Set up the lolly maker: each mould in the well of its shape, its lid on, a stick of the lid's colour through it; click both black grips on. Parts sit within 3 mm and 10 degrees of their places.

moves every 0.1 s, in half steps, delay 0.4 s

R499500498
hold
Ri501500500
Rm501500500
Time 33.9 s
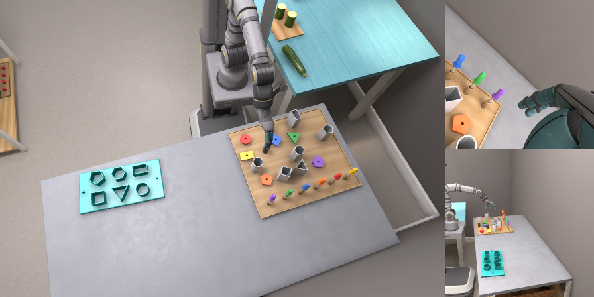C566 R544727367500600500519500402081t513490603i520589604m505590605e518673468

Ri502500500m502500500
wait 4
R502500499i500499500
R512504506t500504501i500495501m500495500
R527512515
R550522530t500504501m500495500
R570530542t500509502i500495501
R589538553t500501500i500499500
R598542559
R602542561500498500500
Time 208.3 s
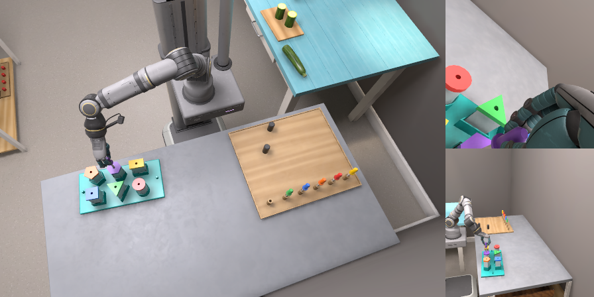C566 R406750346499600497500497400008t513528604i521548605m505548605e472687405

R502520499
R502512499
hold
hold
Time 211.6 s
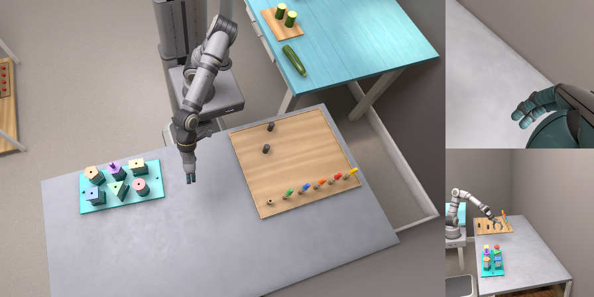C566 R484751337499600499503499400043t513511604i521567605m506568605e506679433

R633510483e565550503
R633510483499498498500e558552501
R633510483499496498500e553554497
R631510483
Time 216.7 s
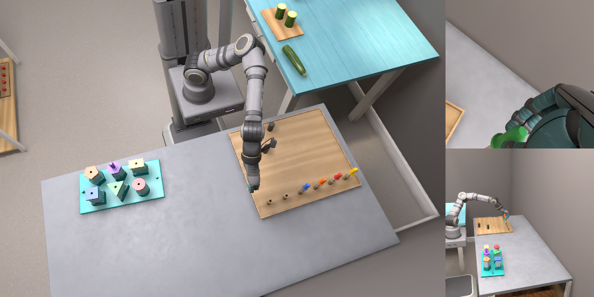C566 R528745326501600499505499400008t513528604i520550605m505548605e527693431

R366486499500502500500e444470480
R364486501e446474479
R366486499500504500500
R364488501
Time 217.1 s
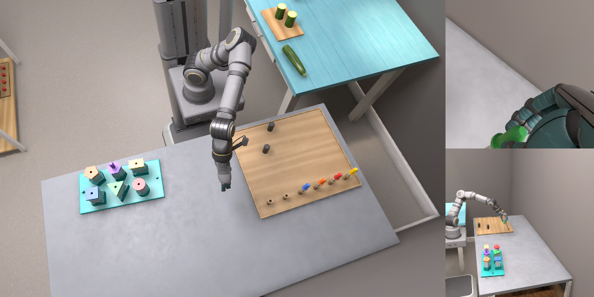C566 R508744326501600499504499400008t513528604i520550605m505548605e520688430

R367488501
R367488501498502501500i499492497m500495498
R367486501498504501500e450500460
R364486501e452508454
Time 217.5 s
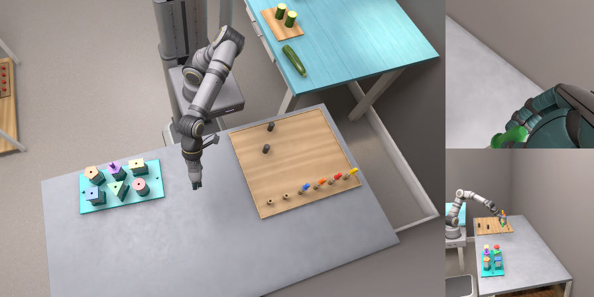C566 R484741326501600498502498400008t513528604i520550605m505548605e510683426

R364486501e450514448
R366488499497502500500e445518444
R366488502
R364490501497504500500
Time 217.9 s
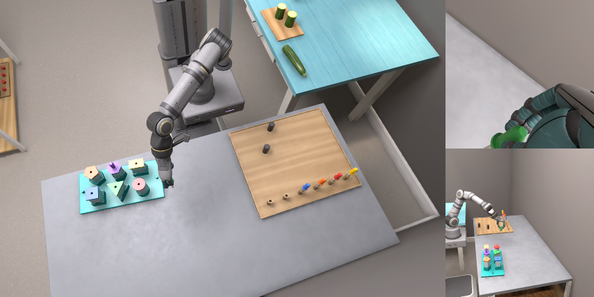C566 R457739327501600498500498400008t513528604i521549605m506548605e497681418

R366492502
R370500501
R380510501
R410522501500502500500
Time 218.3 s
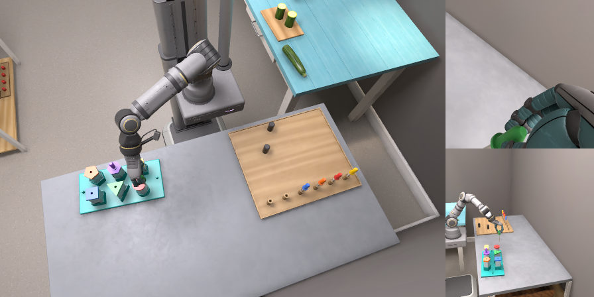C566 R434737326501600497499497400008t513528604i521549605m506548605e487685408

R443528501
R476522501
hold
hold
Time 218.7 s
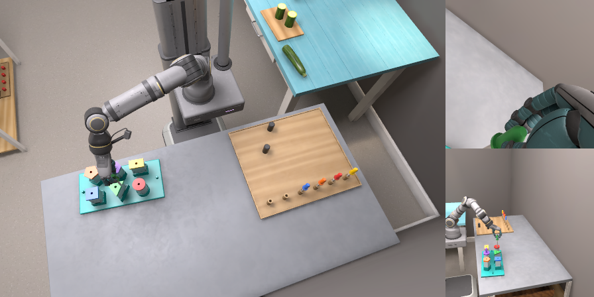C566 R415737326501600497499497400008t513528604i521549605m506548605e476690401

hold
hold
hold
hold
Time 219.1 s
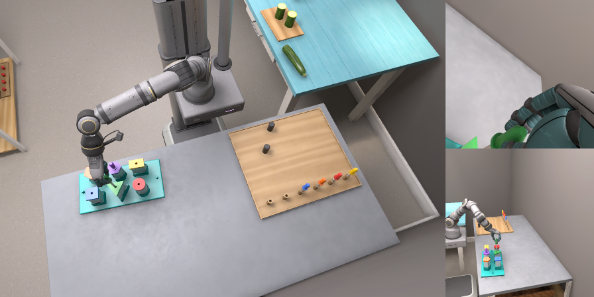C566 R410741327501600497498497400008t513528604i521549605m506548605e471693399

R502500499
R503500500
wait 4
R500504500i498491497e502506493
R500506500
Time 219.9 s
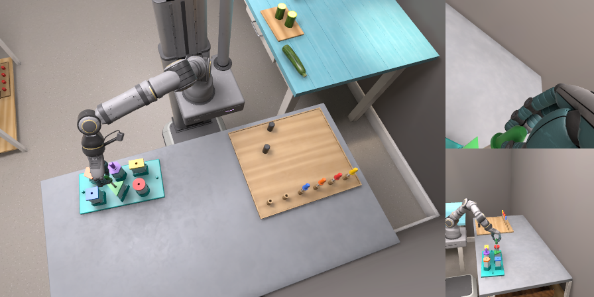C566 R410741327501600497498497400008t513528604i521549605m506548605e471693399

R500508500
R500508500
R500508500
R500508500
R500510500
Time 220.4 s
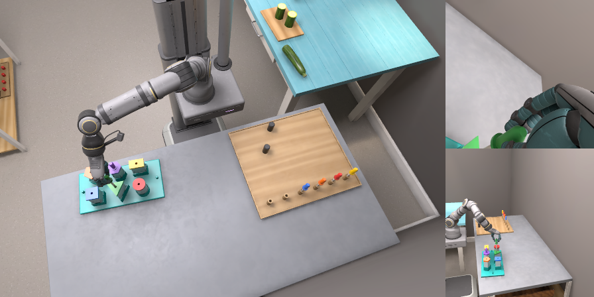C566 R410742327501600497498497400008t512528604i521549605m506548605e472693398

R500510500
hold
hold
R502500499
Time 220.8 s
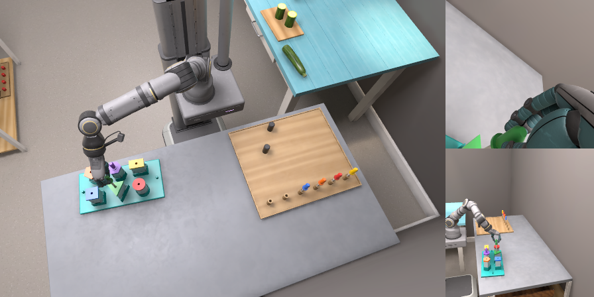C566 R410743327501600497498497400008t512528604i521549605m506548605e472694398

Rt503514495m500495498
hold
R500502500
R498512501
R498526501499500498500
R498542501
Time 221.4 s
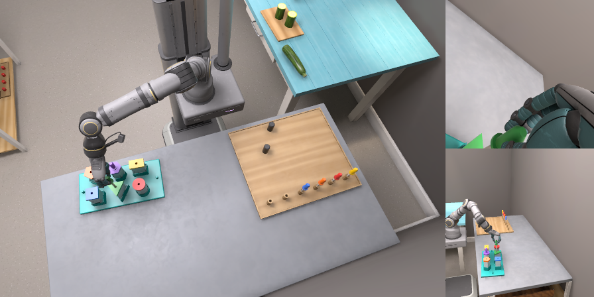C566 R410744327501600497498497400008t513528604i521549605m506548605e472694398

R500554500
R500558500
R500554500
R500544500
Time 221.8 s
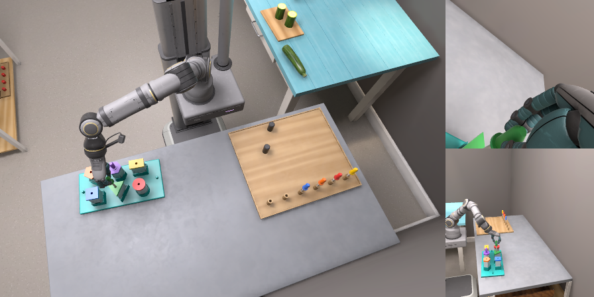C566 R410746327501600497498497400008t513528604i521549605m506548605e472694398

R500532500
R502520499
R502512499
hold
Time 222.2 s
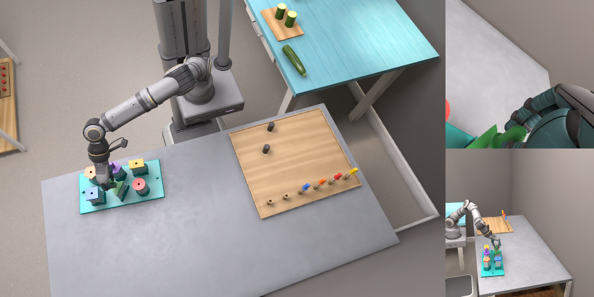C566 R410756327502600496498496400008t513528604i521549605m506548605e471696396

hold
R500498500t502510497i498493497m499497499
Rt501503499i499498499m500499500
Rt500499500i500501500m500501500
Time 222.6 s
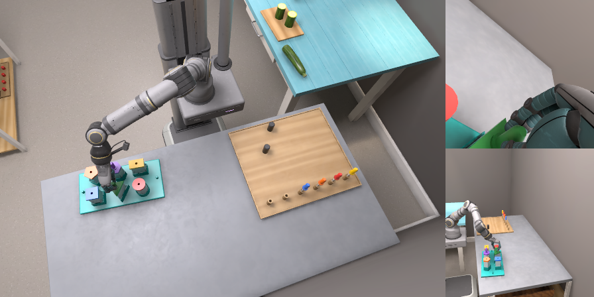C566 R410760327502600496498496400008t513528604i521549605m506548605e471697396

Rt500499500i500501500
R502498499t500499500i500502500m500502500
R502496499t500498500i500502500m500503500
R500482500t500494500i500506500m500508500
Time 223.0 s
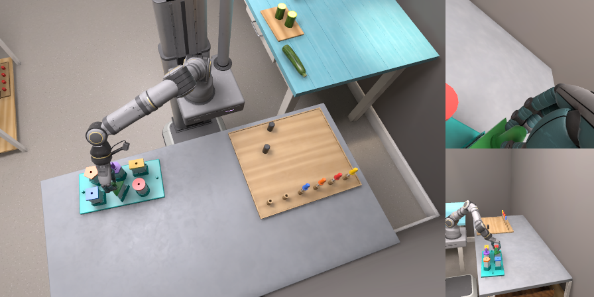C566 R410760327502600496498496400010t513527604i521550605m506549605e471697396

R503464500t500489500i500511500m500512500
R510444500t500486500i500514500m500514500e512486509
R523434500t500491500e520480513
R554444501500498500500e541470521
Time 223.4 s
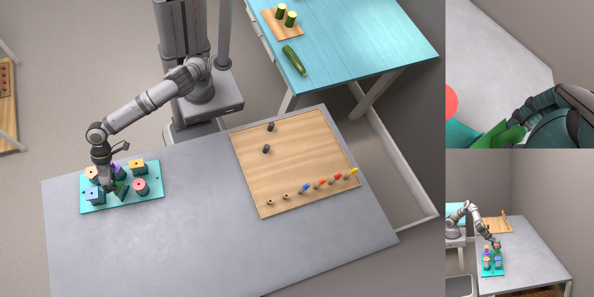C566 R410760327502600496498496400014t513525604i521553605m506552605e471697396

R590460502500496500500m499502500
R618480503502494499500i499500500
R630492502502494499500
R632502502502492499500
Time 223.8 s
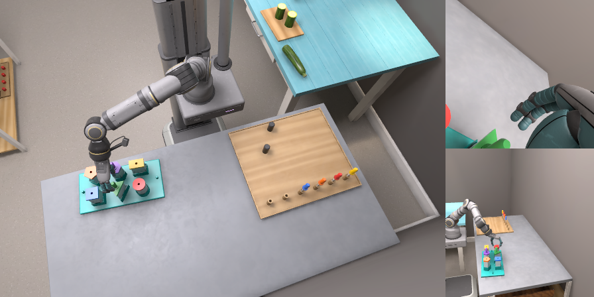C566 R412751327502600496498496400041t513513604i521567605m506566605e473694397

R634506503503492500500e558468559
R634508503503490500500e552472558
R634508503501492502500e544476557
R634508503500492500500e537480555
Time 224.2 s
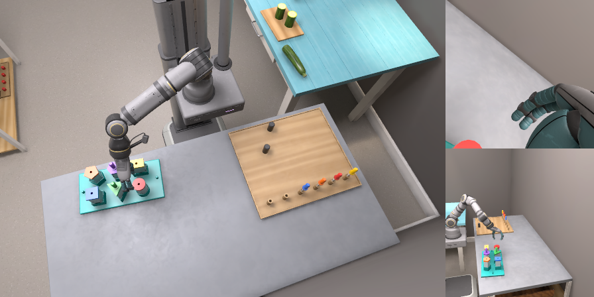C566 R435747328502600496502496400043t513512604i520567605m505567605e487685408

R634508503502492499500
R634508503502490499500
R635508502502490499500
R635508502501490502500e538500534
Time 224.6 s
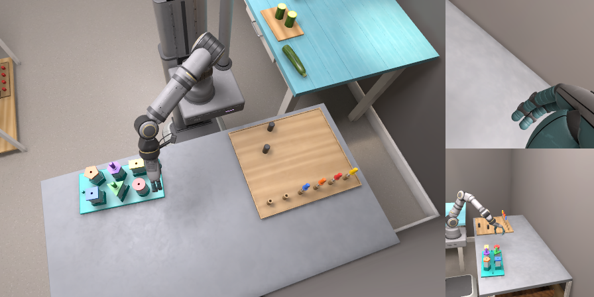C566 R456748328501600497506497400043t513512604i520567605m505567605e493681416

R634508503501490502500e546508528
R632508502500492500500
R632508502500492500500
R632508502502492499500
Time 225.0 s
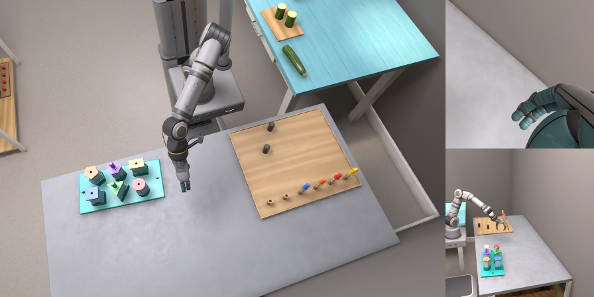C566 R479750329502600498511498401043t513512604i520567605m505567605e499679424

R634508503502490499500
R634510503502490499500e558530513
R632508502500490500500
R634510503500492500500
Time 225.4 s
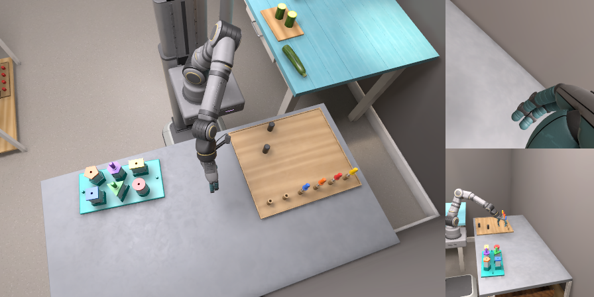C566 R503751330501600498516498401043t513512604i520567605m505567605e507680429

R632508502500492500500
R631508503500492500500
R632508502500492500500
R632510502502492499500e552552495
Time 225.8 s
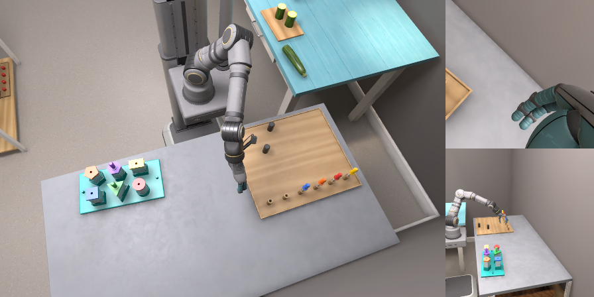C566 R530753331501600499523499403043t513512604i520567605m505567605e520687432

R634510503502490499500e548556491
R632510505502490499500
R631508503500492500500
R625506502500494500500
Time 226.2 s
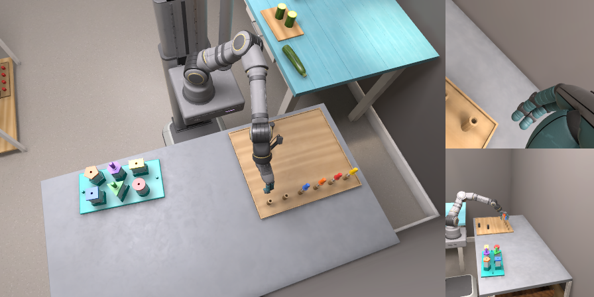C566 R550754331500600499527499404043t513512604i520567605m505567605e526693432

R617506501
R594506501
R567506502
R536502500
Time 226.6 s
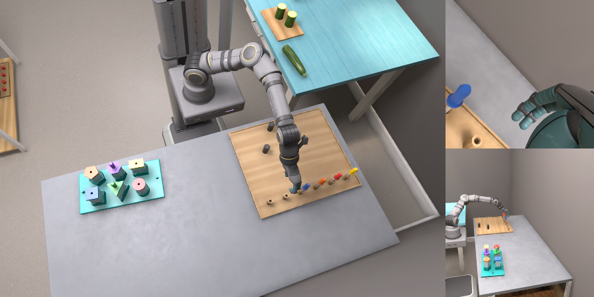C566 R574756332500600500531500405043t513512604i520567605m505567605e534703430

hold
hold
hold
R497498500500498500500
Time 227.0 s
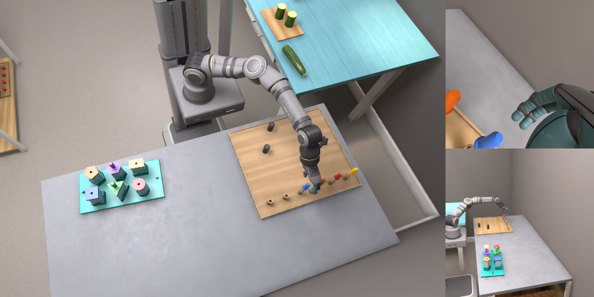C566 R590757333500600500532500405043t513512604i520567605m505567605e538712424

hold
R499506498t500506500i500495500m500494500
R498522497t500511500i500489500m500489500
R498534497t500512500i500488500m500488500
R499542498t500510500i500488500m500488500
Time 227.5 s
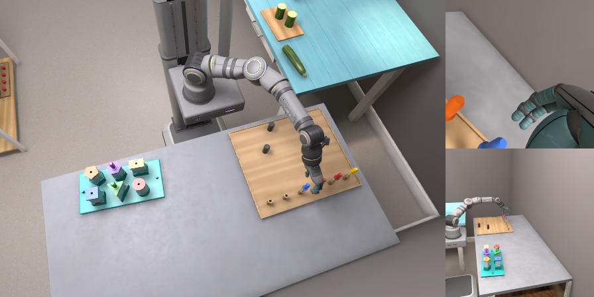C566 R591757333500600500533500406043t513512604i520567605m505567605e538713423

R499538498t500510500i500494500m500494500
R499530498t500502500i500494500m500494500
R499520498t500501500m500498500
Rt500503499i500497499m500497499
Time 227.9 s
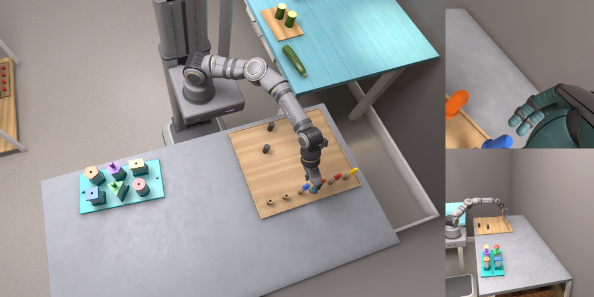C566 R591761333500600500533500406021t513522604i520556605m505556606e538714423

Rt501511496i499496498m500496497
R497500500t501515495i499495498m500494497
Ri499495498m500494497
Ri499493498m500493497
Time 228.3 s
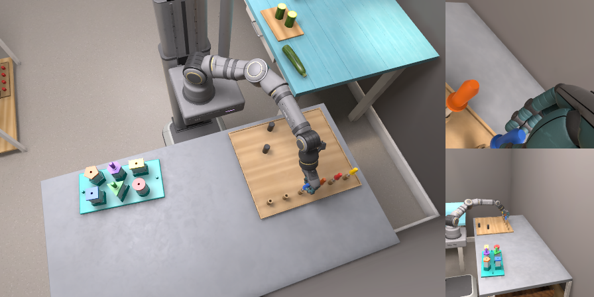C566 R591767332500600500533500406011t513526604i520549606m505550606e539716423

R497490500e502504503
R499474498
R497450500
R492426499
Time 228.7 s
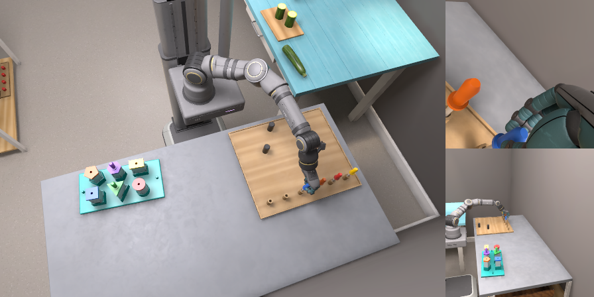C566 R591767332500600500533500406008t513529604i520549605m505550605e539716423

R470416497500502500500
R436424496500504500500
R402440494500506500500
R380456494500510500500e476440538
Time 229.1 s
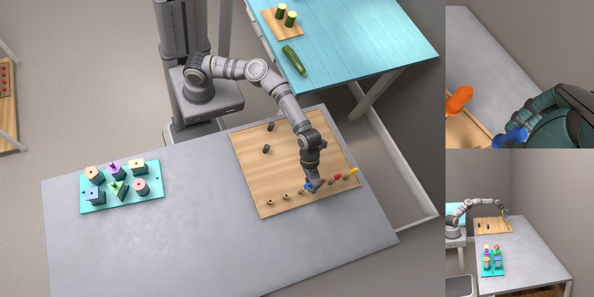C566 R591762332500600500533500406008t513528604i520549605m506550605e539716423

R367470491500514500500e475444537
R364478491500518500500e473450531
R361482490500518500500e470454523
R361482493500518500500e469460519
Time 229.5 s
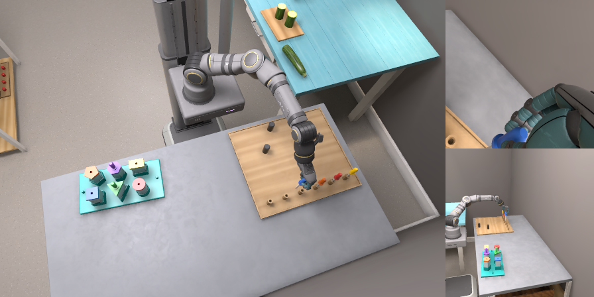C566 R577748331500600500530500405008t513528604i520549605m506550605e534704427

R361484493500520500500
R363484492500520500500
R361484490500520500500
R361482490500520500500
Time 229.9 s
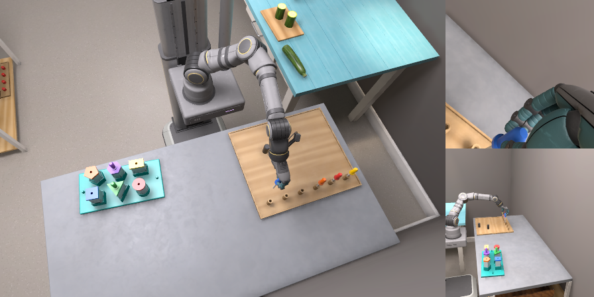C566 R556745330501600499521499402008t513528604i520549605m506550605e531697431

R363482492501520502500e470474493
R363482492501520502500e471480489
R363484492498518501500e471482485
R363484492498518501500
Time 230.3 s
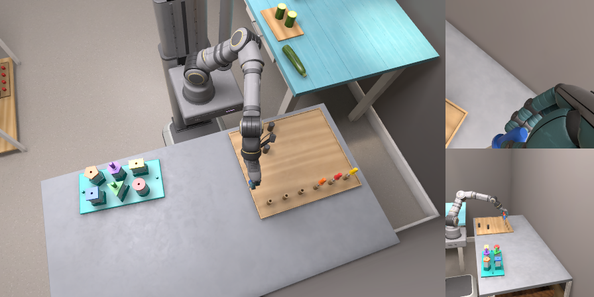C566 R532742329501600499510499400008t513528604i520549605m506550605e524691433

R363484492500518500500
R363484492500520500500
R364482491500520500500
R364482491498520501500
